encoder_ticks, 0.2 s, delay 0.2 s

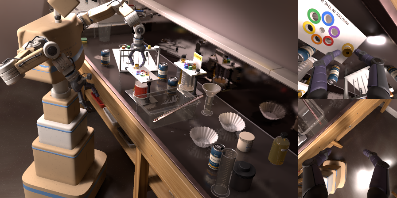R joints 102 81 -70 118 -84 4 -138, 415 -420 249, 54 17 -82, 3 -98 -18, 84, tips 0 -51 146, 0 50 146. L joints 122 10 -119 76 -75 35 149, 453 177 199, -1 0 -100, -100 7 1, 36, tips 0 27 146, 0 -26 147. Torso joints 510. Base. Camera 970 -1657 1059, -19 84 -50, 96 26 7
3208,2966,1253,3395,1093,2088,472,84,0,-51,146,0,50,146,3434,2160,689,2917,1194,2447,3741,36,0,27,146,0,-26,147,510,0,0,2048

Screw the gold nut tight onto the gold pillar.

3209,2966,1254,3395,1093,2088,473,84,0,-51,146,0,50,146,3434,2162,690,2918,1194,2446,3743,30,0,21,146,0,-21,147,510,0,0,2048
